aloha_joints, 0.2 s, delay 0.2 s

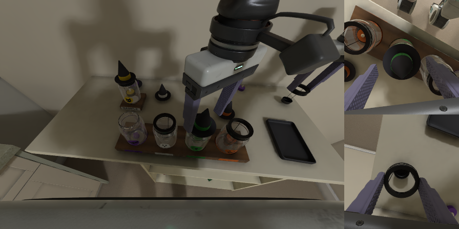R joints 107 58 -101 56 95 -98 -3, 520 -525 1007, 0 0 -100, -1 100 0, 65. L joints 129 -2 -100 92 130 -80 118, 321 -84 1068, -1 0 -100, -52 86 1, 93. Torso joints 347. Base. Head 0 52. Camera 145 0 1308, 61 0 -79, 0 -100 0
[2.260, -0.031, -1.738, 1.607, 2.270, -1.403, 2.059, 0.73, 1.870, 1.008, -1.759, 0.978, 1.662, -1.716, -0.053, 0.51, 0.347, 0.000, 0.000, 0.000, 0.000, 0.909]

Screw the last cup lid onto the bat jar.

[2.283, 0.123, -1.671, 1.565, 2.388, -1.526, 2.027, 0.76, 2.009, 1.006, -1.773, 1.166, 1.715, -1.822, -0.212, 0.43, 0.346, 0.000, 0.000, 0.000, -0.002, 0.907]
